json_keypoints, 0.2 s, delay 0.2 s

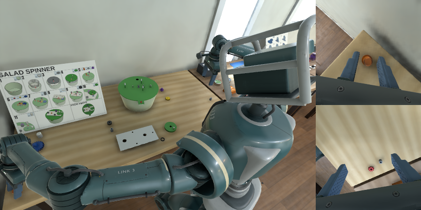R 360 -293 203, 0 0 -100, 87 -50 0, 87. L 447 680 28, -13 40 -91, 96 28 -1, 36. Base. Camera -19 471 695, 52 -52 -68, -65 -75 9
{"right": {"points": [359.6, -292.6, 323.2, 313.0, -266.3, 203.1, 406.0, -319.7, 203.2]}, "left": {"points": [462.4, 632.5, 137.0, 474.1, 687.9, 27.6, 420.6, 672.5, 28.3]}, "base": [0.0, 0.0, 0.000]}

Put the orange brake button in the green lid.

{"right": {"points": [359.5, -292.5, 323.2, 313.0, -266.2, 203.1, 406.0, -319.6, 203.3]}, "left": {"points": [462.4, 632.5, 137.1, 457.6, 683.3, 28.0, 437.1, 677.4, 28.2]}}
